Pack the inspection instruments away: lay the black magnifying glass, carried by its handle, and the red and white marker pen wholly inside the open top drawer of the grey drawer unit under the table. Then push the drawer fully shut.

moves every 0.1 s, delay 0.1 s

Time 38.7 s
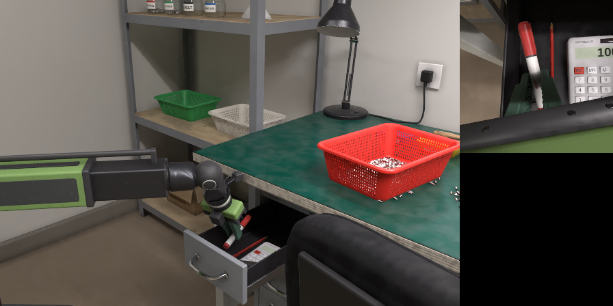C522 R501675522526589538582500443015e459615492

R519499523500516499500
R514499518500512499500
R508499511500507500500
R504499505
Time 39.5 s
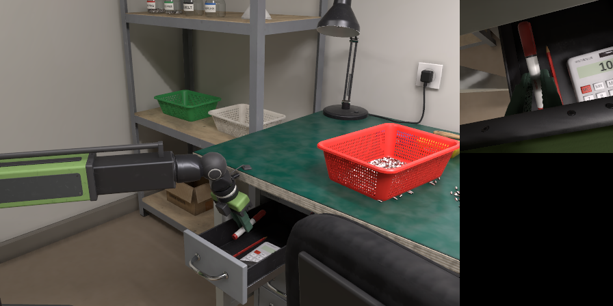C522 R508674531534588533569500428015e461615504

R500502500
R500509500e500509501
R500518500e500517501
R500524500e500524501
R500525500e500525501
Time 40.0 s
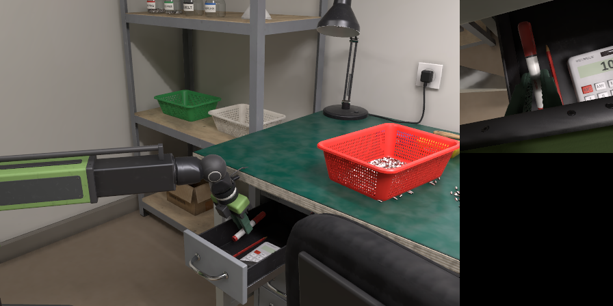C522 R508677531534588533569500428015e461618504

R500520500e500520501
hold
hold
hold
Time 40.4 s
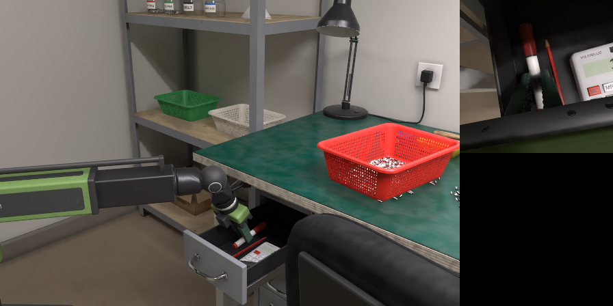C522 R508684531534588533569500428016e461625504

R500500500500500500500
hold
R500500500
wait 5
R500500500500500500512
hold
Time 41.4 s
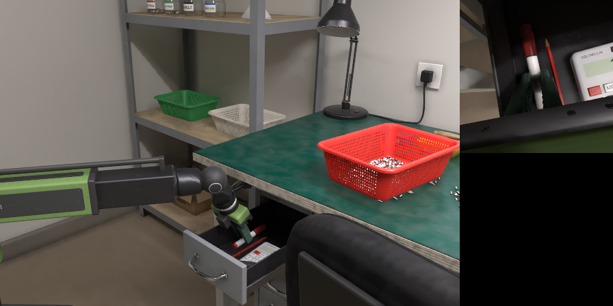C522 R508684531534588533569500428016e461625504

hold
hold
R500497500502500498500
R500493500504500496500
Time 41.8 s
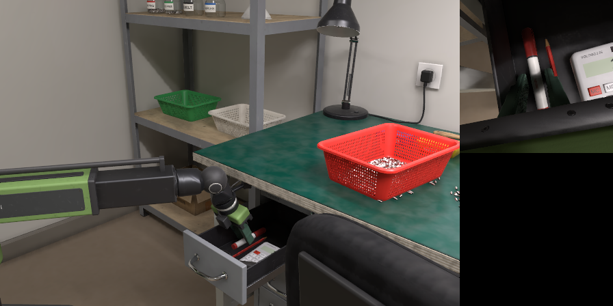C522 R508684531534588533569500428027e461625504

R501487496507501492500
R503481488510502489500
R505475477512503487497
R508470464514504485500
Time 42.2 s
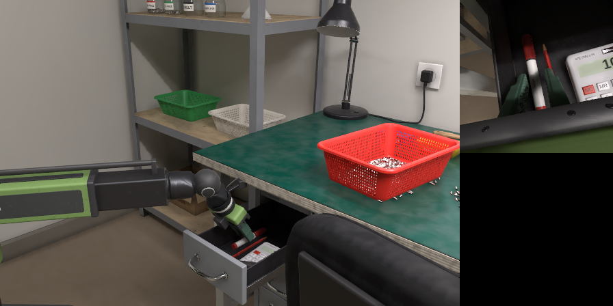C522 R509680528542582540568500427027e457625500

R509467455514505484494
R510465448514506484500
R508464444513507484494
R506464440512507485500
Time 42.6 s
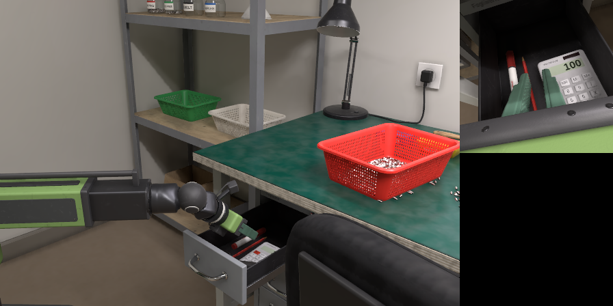C522 R512669513558565549564501423015e449625482

R502467437510506486494
R497472436508505489500
R490479437506502492500
R483487439504499495500
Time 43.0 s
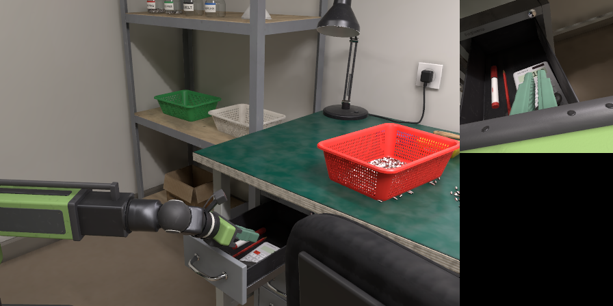C522 R512658492570550551559500419007e441625463

R476494443501496497493
R470501449499493500500
R468505458498492502500
R470507467498491503500
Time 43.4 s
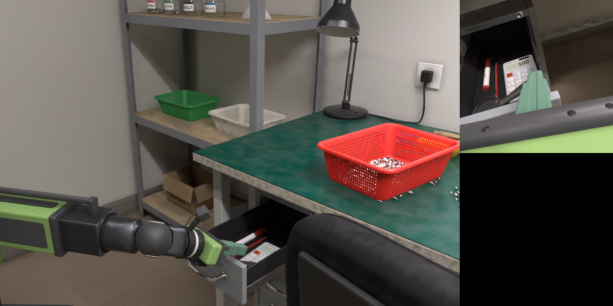C522 R503656472569547555563500422000e434625444

R477507477498492503500
R487505488
hold
hold
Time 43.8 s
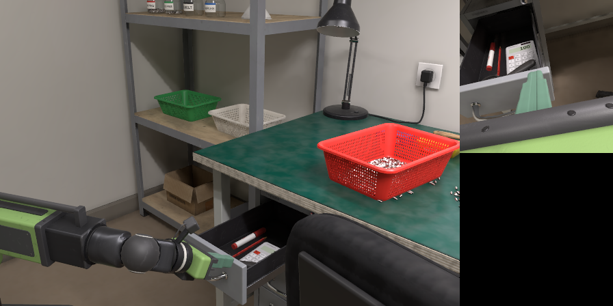C522 R496658465563549560569500427000e430625434

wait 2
R499502500
R499508500e499508500
R500516500e499516500
R500525500e501523501
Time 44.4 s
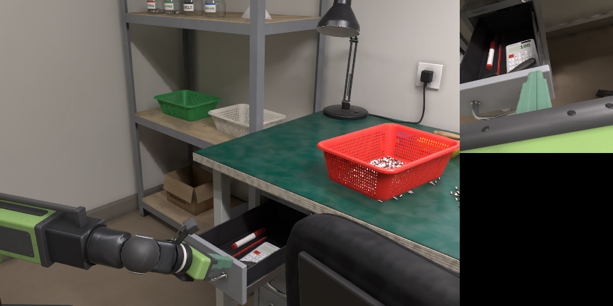C522 R496659465563550560569500427000e430626433

R500532500e501527502
R500534500e501528502
R500533500e501528501
R500532501e501528501
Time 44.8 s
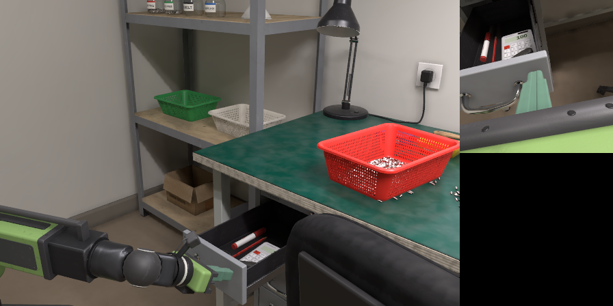C522 R496669465562551559569500427000e431634434

R500530501e500528501
R500529500e500528501
R500526500e499528499
R500519500e498522499
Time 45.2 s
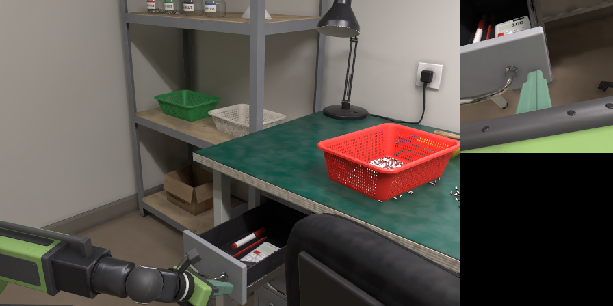C522 R496679465562551559569500427000e431644434

hold
hold
hold
R505500504
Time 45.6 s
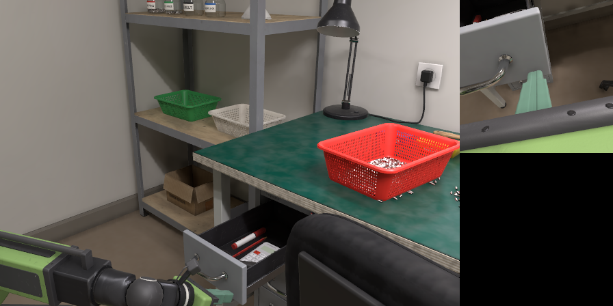C522 R496684465563550560569500428000e431650434

R511500510
R521500519
R529500527
R536500534
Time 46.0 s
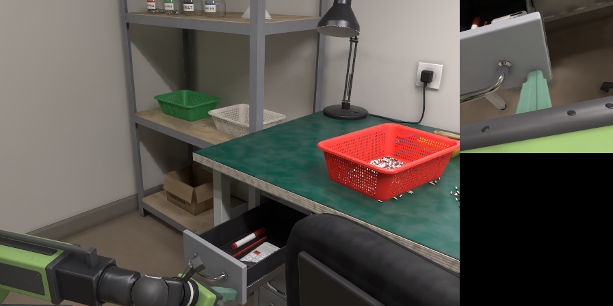C522 R499684468563550560569500428000e434650436

R540500539
R542500541
R543500541
R543500541
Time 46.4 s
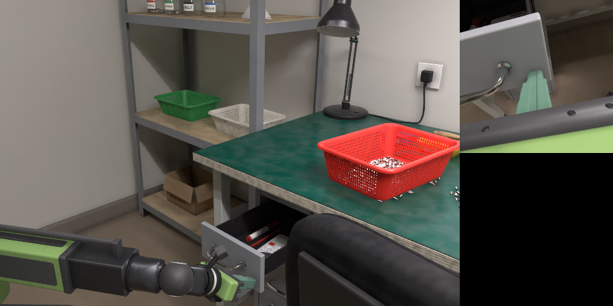C522 R512684480563550560569500427000e446650446

R542499541
R542499541
R542499541
R542499541
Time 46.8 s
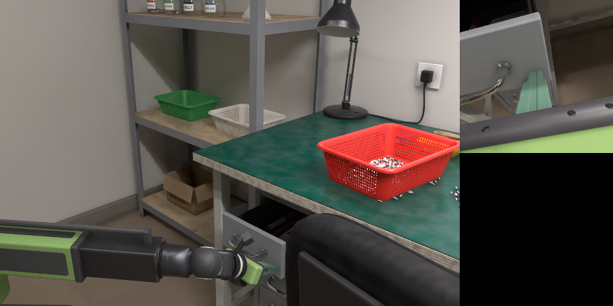C522 R527684494563550560569500427000e460650457

R542499541
R540499539
R537499536
R532500531
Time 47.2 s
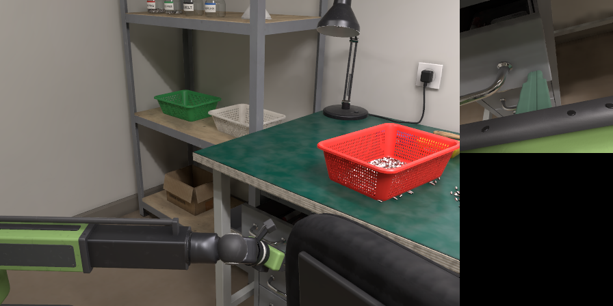C522 R541684508563550560569500427000e474650469

R527500526
R521500520
R516499515
R509499509
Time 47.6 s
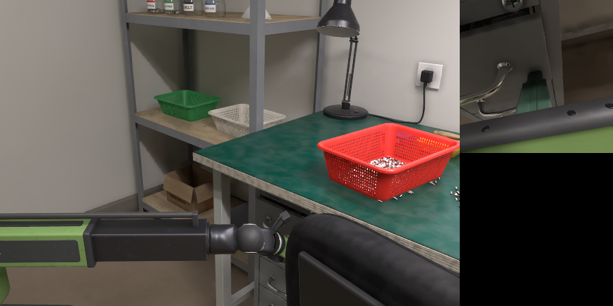C522 R551684517563550560569500427000e484650477

hold
R501500501
hold
hold
hold
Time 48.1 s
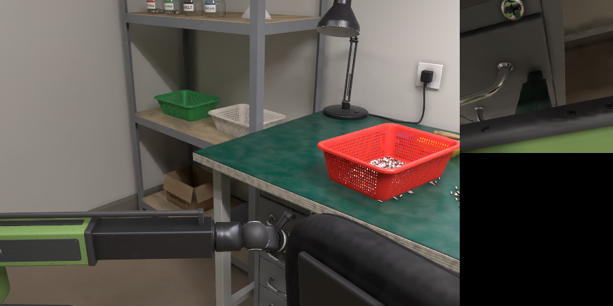C522 R554684520563550560569500427000e487650479

R502500501
R503500502499500499500
R504500503
R504500504
R504500504
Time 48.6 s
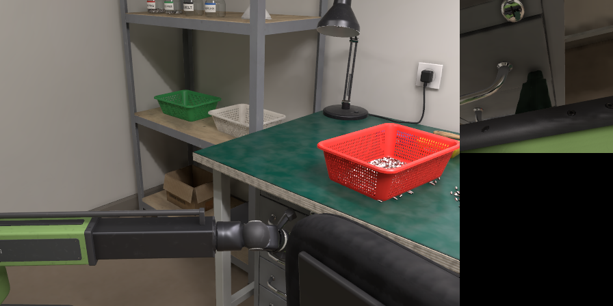C522 R555684520563550559569499427000e487650480

R504500505
R504500504
R500500500
hold
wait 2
